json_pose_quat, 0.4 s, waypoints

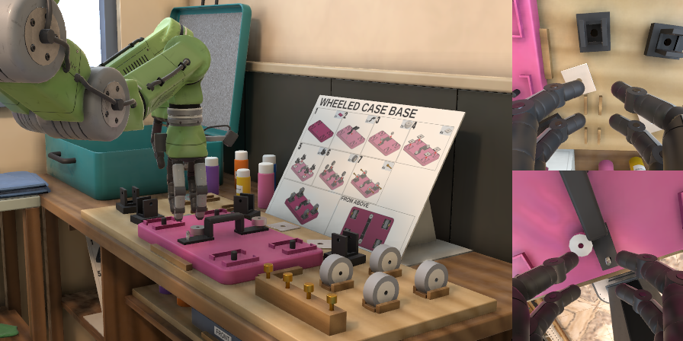R 393 41 101, 0 0 -100, -32 -95 0, 34, tips 18 -25 147, 18 25 147, -18 26 147, -18 -26 146. L 491 290 135, 0 0 -100, -1 100 0, 24, tips 19 20 146, 18 -20 147, -18 -20 147, -18 20 147. Base. Camera -167 -1060 404, 53 83 -19, 84 -54 0
{"right": {"position": [0.393, 0.041, 0.101], "rotation": [0.002, 0.987, -0.163, 0.001], "gripper": 0.034, "thumb": [0.018, -0.025, 0.147], "index": [0.018, 0.025, 0.147], "middle": [-0.018, 0.026, 0.147], "ring": [-0.018, -0.026, 0.146]}, "left": {"position": [0.491, 0.290, 0.135], "rotation": [0.000, 0.004, -1.000, 0.001], "gripper": 0.024, "thumb": [0.019, 0.020, 0.146], "index": [0.018, -0.020, 0.147], "middle": [-0.018, -0.020, 0.147], "ring": [-0.018, 0.020, 0.147]}, "base": [0.000, 0.000, 0.000]}

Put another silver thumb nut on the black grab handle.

{"right": {"position": [0.409, 0.059, 0.102], "rotation": [-0.001, 0.856, -0.516, -0.001], "thumb": [0.019, -0.025, 0.147], "index": [0.018, 0.025, 0.146], "middle": [-0.018, 0.025, 0.147]}, "left": {"position": [0.490, 0.290, 0.135], "gripper": 0.025, "thumb": [0.019, 0.021, 0.147], "index": [0.018, -0.021, 0.147]}}
